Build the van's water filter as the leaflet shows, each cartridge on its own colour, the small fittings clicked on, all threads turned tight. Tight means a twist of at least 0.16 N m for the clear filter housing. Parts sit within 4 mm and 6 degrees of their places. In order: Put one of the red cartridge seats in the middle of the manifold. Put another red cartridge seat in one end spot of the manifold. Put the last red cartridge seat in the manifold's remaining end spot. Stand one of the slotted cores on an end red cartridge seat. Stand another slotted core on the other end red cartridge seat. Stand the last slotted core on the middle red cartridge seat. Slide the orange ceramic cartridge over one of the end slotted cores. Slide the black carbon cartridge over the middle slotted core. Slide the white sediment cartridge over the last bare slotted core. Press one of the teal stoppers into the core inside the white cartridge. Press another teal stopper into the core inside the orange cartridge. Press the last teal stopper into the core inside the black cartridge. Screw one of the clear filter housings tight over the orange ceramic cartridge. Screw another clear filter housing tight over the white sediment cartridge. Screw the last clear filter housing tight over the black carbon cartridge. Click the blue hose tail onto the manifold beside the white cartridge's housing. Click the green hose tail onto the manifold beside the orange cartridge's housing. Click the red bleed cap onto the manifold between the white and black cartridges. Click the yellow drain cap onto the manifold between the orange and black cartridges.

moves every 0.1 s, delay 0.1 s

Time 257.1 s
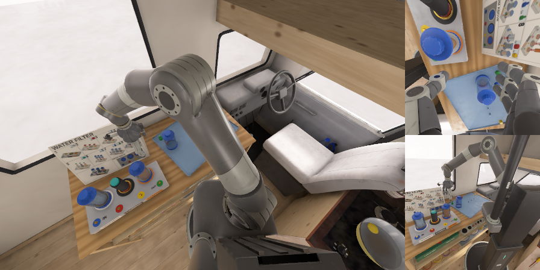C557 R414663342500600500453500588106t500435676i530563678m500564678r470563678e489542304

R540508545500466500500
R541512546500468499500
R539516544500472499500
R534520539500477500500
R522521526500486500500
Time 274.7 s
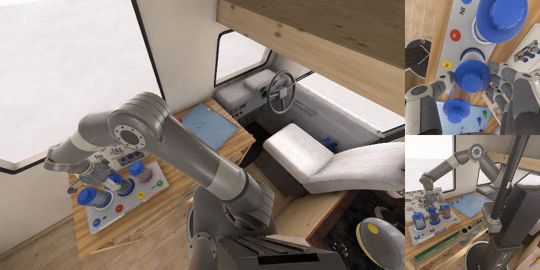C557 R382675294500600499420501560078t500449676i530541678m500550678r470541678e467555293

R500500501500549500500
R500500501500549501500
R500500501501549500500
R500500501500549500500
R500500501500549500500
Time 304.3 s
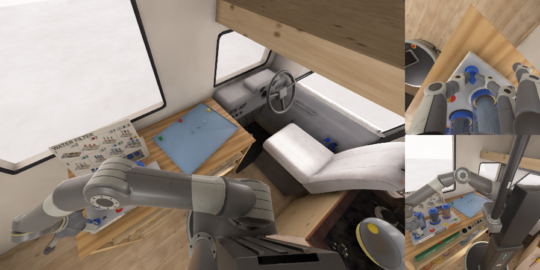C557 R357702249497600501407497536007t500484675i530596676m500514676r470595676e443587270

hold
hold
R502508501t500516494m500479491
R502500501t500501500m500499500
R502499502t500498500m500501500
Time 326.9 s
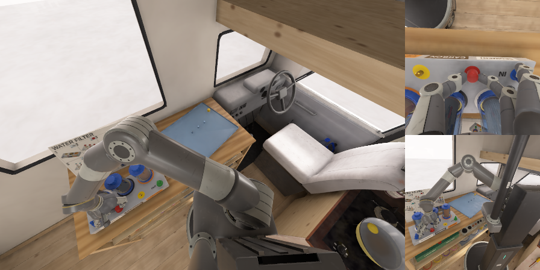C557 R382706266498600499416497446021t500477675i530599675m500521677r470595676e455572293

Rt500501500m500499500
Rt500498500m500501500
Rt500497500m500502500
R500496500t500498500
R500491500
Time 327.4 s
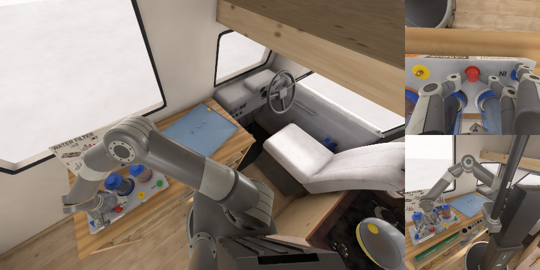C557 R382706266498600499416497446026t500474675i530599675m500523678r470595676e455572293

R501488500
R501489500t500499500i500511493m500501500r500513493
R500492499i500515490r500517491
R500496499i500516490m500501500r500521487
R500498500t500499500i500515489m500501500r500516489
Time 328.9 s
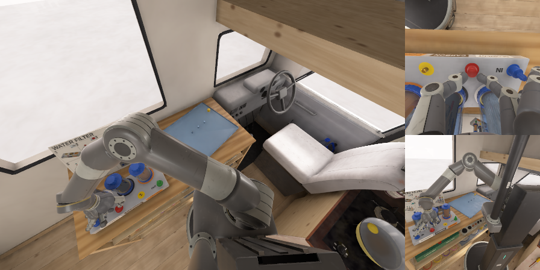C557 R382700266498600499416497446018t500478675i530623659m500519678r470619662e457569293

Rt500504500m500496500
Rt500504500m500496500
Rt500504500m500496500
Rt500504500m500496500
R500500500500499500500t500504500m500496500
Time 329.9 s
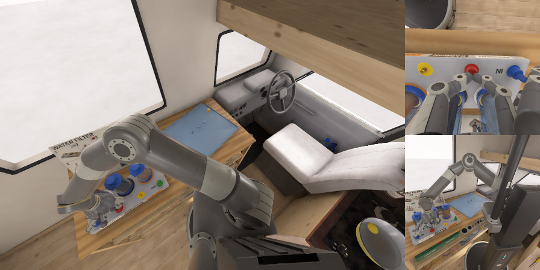C557 R382701266498600499416497446000t500487676i530623659m500509678r470619662e456570292

R501514500i500499500r500503497
R501518500i500499501r500503498
R500519499
R500520499
hold
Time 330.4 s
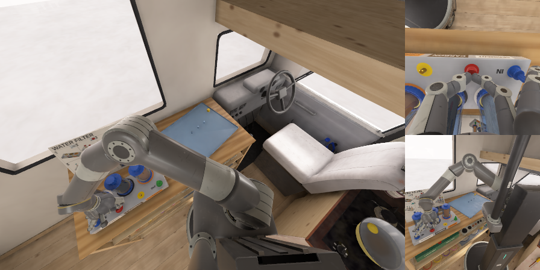C557 R381702266498600499416497446000t500487675i530620661m500507676r470620661e454571292

Rr500499500
hold
Ri500499500r500497502
hold
hold
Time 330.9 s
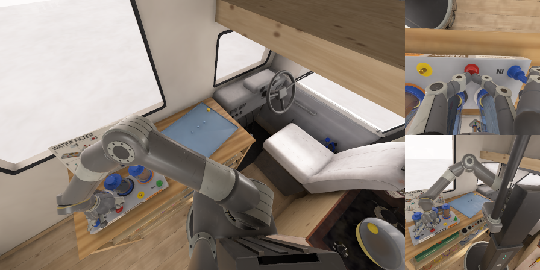C557 R381702266498600499416498446000t500487674i530620661m500507676r470619661e454571292

R501509499t500502500i500501499m500499500
R501499499t500492501i500503498m500510501r500503498
R501487499t500480501i500504497m500523502r500506496
R501473500t500477501m500527502r500506495
R502456503i500502498
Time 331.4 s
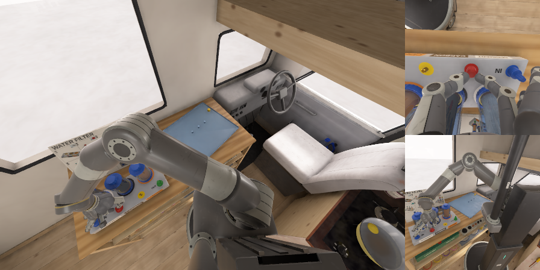C557 R383698265498600499416498445021t500476676i530623658m500520678r470623659e457569292

R503446505m500510500
R508441511500501500500r500504497
R513440518500502499500
R520447529500503499500r500502498
R526457538501504500500
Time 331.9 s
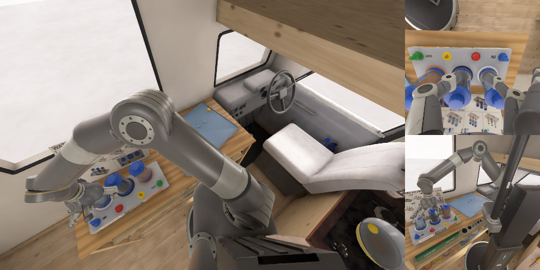C557 R386668272497600499415497447049t500463676i530625657m500535678r470625657e470552293

R531470547501506500500
R535483552501507499500
R536496554501507499500
R536504555502508499500
R537510554502508500500e525494513
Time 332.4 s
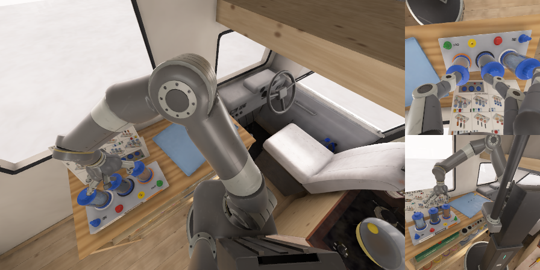C557 R404657299496600501410497457049t500463676i530625657m500535678r470624657e491538298

R536513553502508500500
R536514553502509500500
R535514553502509500500
R536514552502509500500
R536514552502509499500
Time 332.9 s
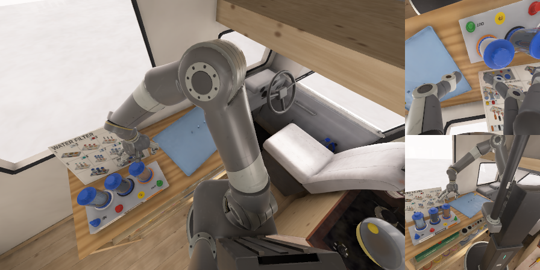C557 R423663326496600505404497471049t500463676i530625657m500535678r470624657e503536305

R536513553502509499500
R535514553503510500500
R535514553503510500500
R535514552502510500500
R535514553502510500500
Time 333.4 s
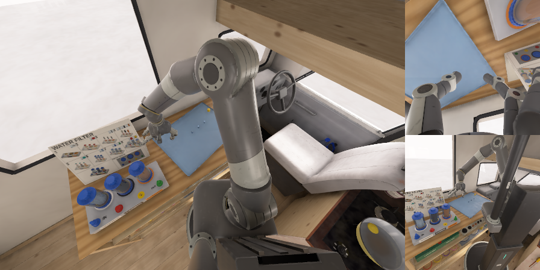C557 R445672359498600509400499491049t500463676i530625657m500535678r470624657e510538313

R536514553503509500500
R536513553503509500500
R536514552503510499500
R535514552503510499500
R535514553503509499500
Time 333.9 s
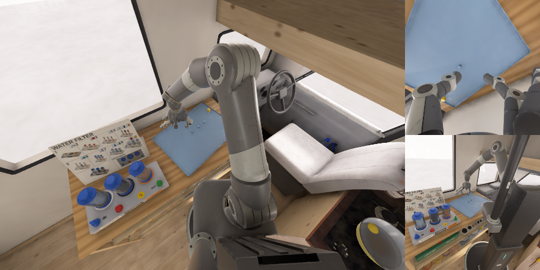C557 R464680388501599513401499510049t500463676i530625657m500535678r470624657e515545325

R536514553502509500500
R535514553502509500500
R535514553503508499500
R535514552503508499500
R535514553502508499500
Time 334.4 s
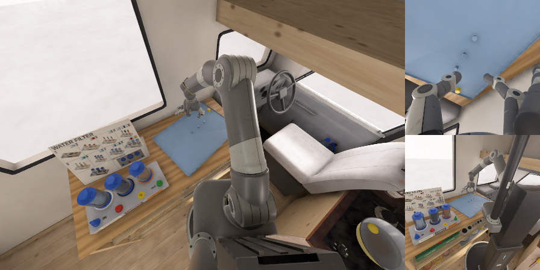C557 R484688418504599516404500527049t500463676i530625657m500535678r470624657e521558338

R535515553502507499500
R534517552503506500500
R534518551503506500500
R531519548502506499500
R527521543502505499500
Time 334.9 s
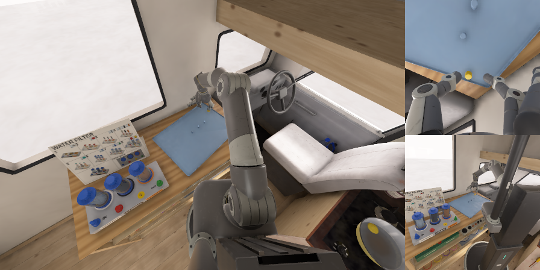C557 R504697447508598517408500540049t500463676i530625657m500535678r470624657e526579351

R519521531
R511518517501501500500
R503511507
R499504502
hold
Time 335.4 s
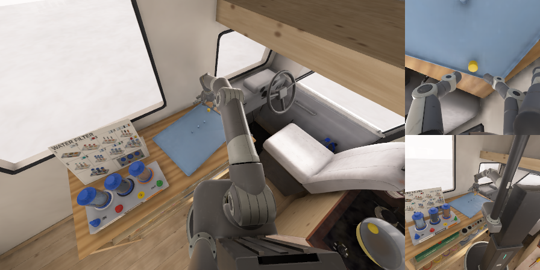C557 R512706459509598518410500543049t500463676i530625657m500535678r470624657e527600358

R500499500501500500500
hold
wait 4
R499500500
hold
hold
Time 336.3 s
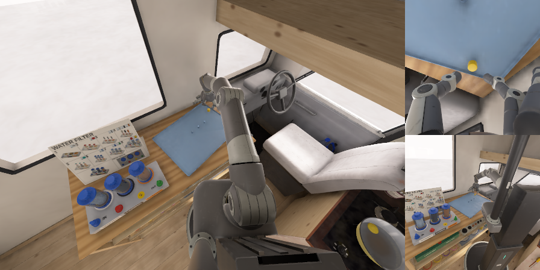C557 R512706459509598519410500543049t500463676i530625657m500535678r470624657e527599358

hold
R500505500t500505500m500495500
R500511499
R500516499t500505500m500495500
R500518499t500505500m500495500
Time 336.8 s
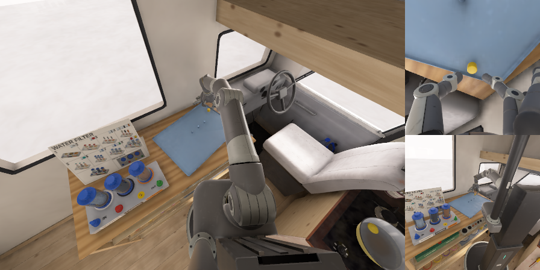C557 R511709459509598519410500543041t500467676i530625657m500531678r470624657e526601358

R500516500t500505500m500495500
R500512500t500505500m500495500
R500507500t500505500m500495500
R500503500t500505500m500495500
Rt500505500m500495500
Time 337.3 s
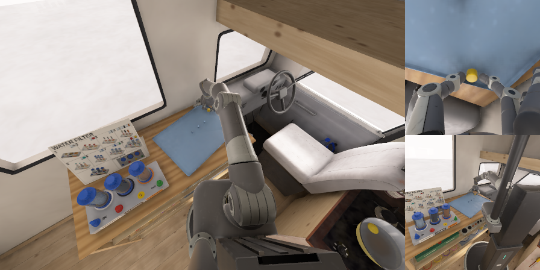C557 R511716459509598519410500544028t500473676i530625657m500524678r470624657e526606359

Rt500505500m500495500
Rt500502499i500499501m500496498
R501499500t500507497i500495505m500488495r500495505
R501491500t500511495i500493506m500481492r500493506
R500482500t500513495i500493506m500480492r500493506
R500476500i500492506r500492506
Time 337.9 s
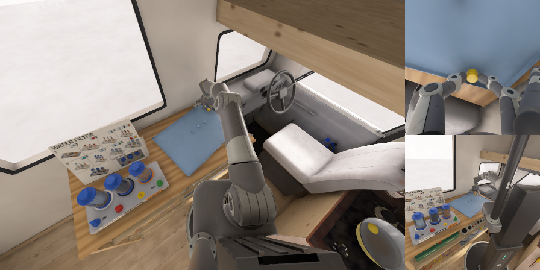C557 R511714458509598519410500543022t500476675i530621660m500521677r470621660e526605358

R500477499i500492506r500492506
R500485500i500492506r500492506
R500495500i500492505r500492505
Ri500492505r500492505
Ri500493504
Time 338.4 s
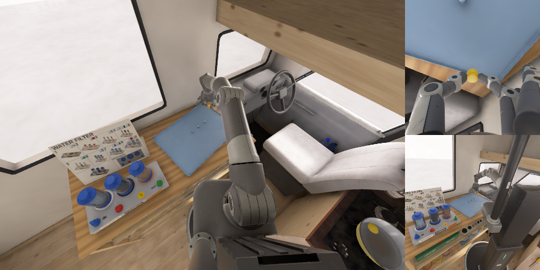C557 R511705459509598519410500543021t500477675i530611668m500521677r470611668e526598358

R500498499i500492504r500494503
R498489497
R496479493500499500500i500494503r500495502
R489473481500496500500i500494503r500495502e505462490
R482473468500494500500
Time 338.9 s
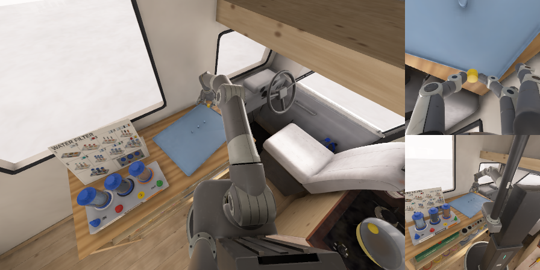C557 R511702458509598519410500543021t500477675i530600674m500521677r470601674e527593356

R476474458500492500500r500496502
R471477451499490500500
R469481447499488500500
R469484445499487500500
R469485445499486500500
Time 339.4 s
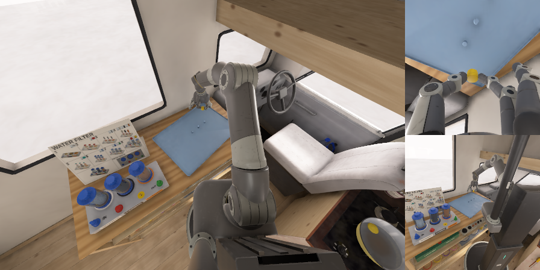C557 R497687434505598521404500526021t500477675i530595676m500521677r470595676e527565344

R469486445499485500500
R468487445499484500500
R468488445499484500500
R468488446499483500500
R468488446499483500500
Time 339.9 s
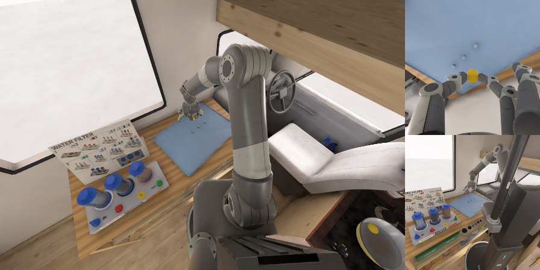C557 R479680403499598522400500497021t500477675i530595677m500521677r470595676e524546328

R468488445499483500500
R468488445499482500500
R468488446499482499500
R468488446499482500500
R468488446499482500500
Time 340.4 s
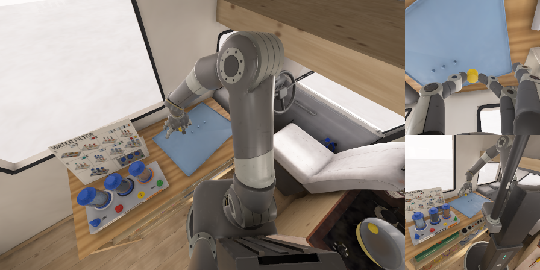C557 R461673372493598520407501464021t500477675i530595677m500521677r470595676e521536314

R468487446499482500500
R468487446499483500500
R468488446499483500500
R468488446499483500500
R468488446499483500500
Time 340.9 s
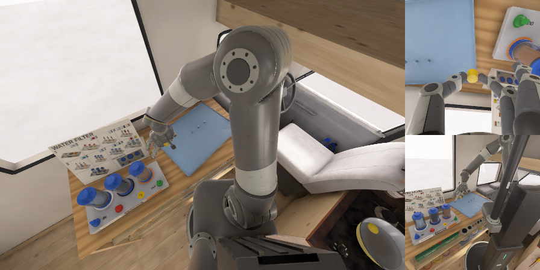C557 R443666342487598516424501435021t500477675i530595677m500521677r470595676e518530302

R468489446499484500500
R468491446499485500500
R468496445499486500500
R468502445499486501500
R469512448499487501500
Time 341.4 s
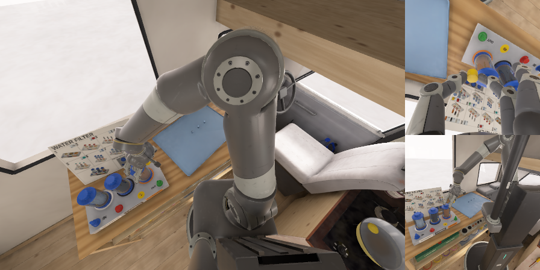C557 R425661311483598511447501415021t500477675i530595677m500521677r470595676e512529296

R471523451500489500500
R475538458500492500500
R480549467499494501500
R488555479499496501500e456527504
R495556490500498501500e459528501
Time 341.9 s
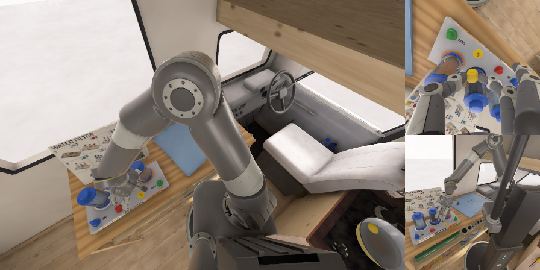C557 R411677286481598507464500407021t500477675i530595677m500521677r470595676e490538297

R498546496500499501500e468522497
R500532499e478515496
R501517501
R502506502
hold
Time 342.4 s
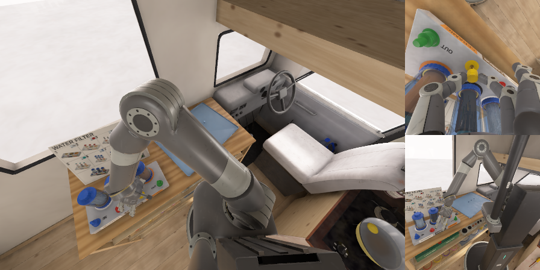C557 R409699282481598507467500406021t500477675i530595677m500521677r470595676e474550296

hold
hold
hold
hold
R500506501
R499512501499500500500
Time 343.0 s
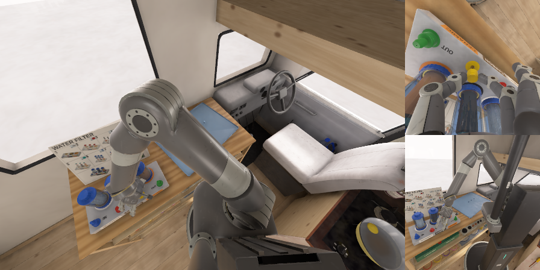C557 R409699283481598507466500406021t500477675i530595677m500521677r470595676e474550296

R499514500
R501513500
R501507500
hold
hold
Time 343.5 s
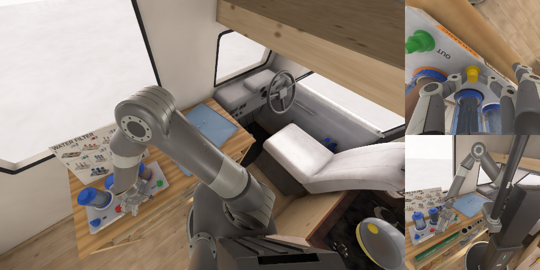C557 R409706283481598506466499406021t500477675i530595677m500521677r470595676e470553296

hold
R500501500t500506498m500490497
Rt500501500m500499500
Rt500498500m500501500
Rt500498500m500502500
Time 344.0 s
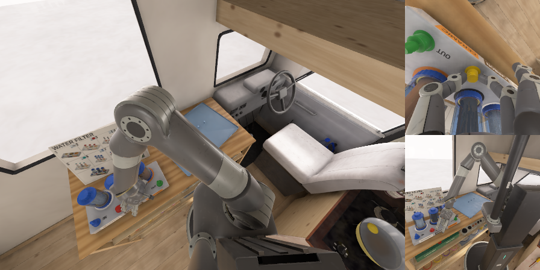C557 R409706283481598506466499406022t500476675i530595677m500522678r470595676e470553296

R500496500
R500492500
R500489500
R500489500
R500493500
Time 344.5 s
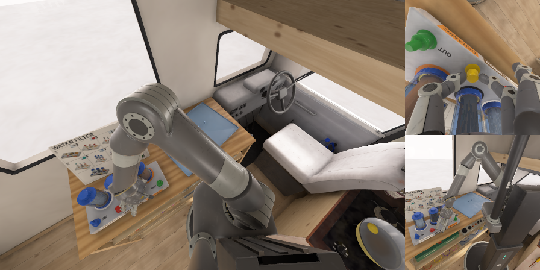C557 R409703283480598506466499406026t500474675i530595677m500524678r470595676e472552297

R500497500
hold
hold
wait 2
R501499500
hold
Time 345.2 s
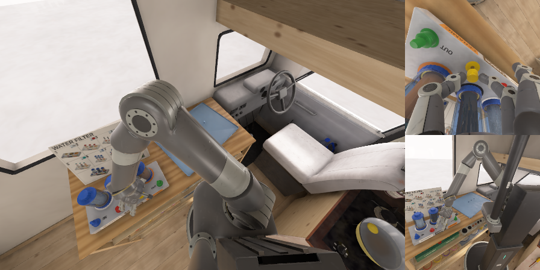C557 R409701283481598506466499406026t500474675i530595677m500524678r470595676e474551297

R501500500
hold
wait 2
Rt500504501i500530480m500496501r500530480
R500500500500501501500
Rm500495500
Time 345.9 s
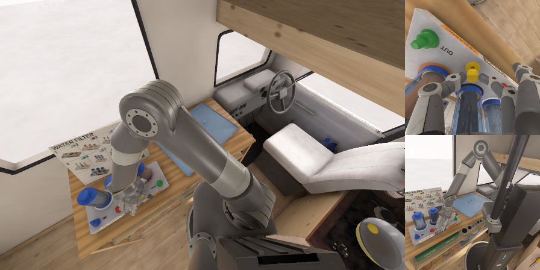C557 R409701283481598506466499406026t500475675i530600674m500524678r470600674e474550297

Rt500511496i500506496m500480492r500506496
Rt500524488i500495504m500461479r500496504
Rt500535480i500492506m500449466r500492506
Ri500492506m500450468r500492506
Rt500535482i500492506m500448467r500492506
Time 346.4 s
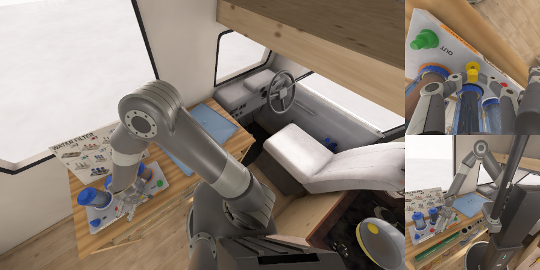C557 R409701283480598506466499406020t500477675i530620661m500521678r470621660e474550296

Rt500534483i500492505r500492505
Ri500492505r500492505
Ri500492505m500448467r500492505
R500500500500499500500i500492505r500492505
R500502499i500492505r500492505
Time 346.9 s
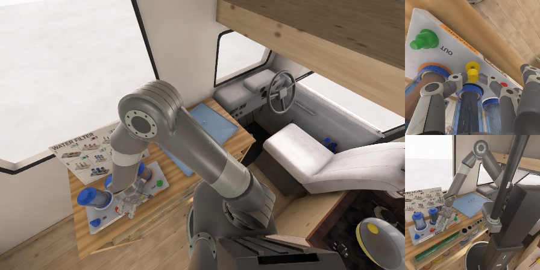C557 R409701283480598506466499406019t500479675i530607670m500521678r470607670e474550296

R499504499i500491504r500492504
R499507499
R500509499
R501509500i500498501r500497501
R502511500
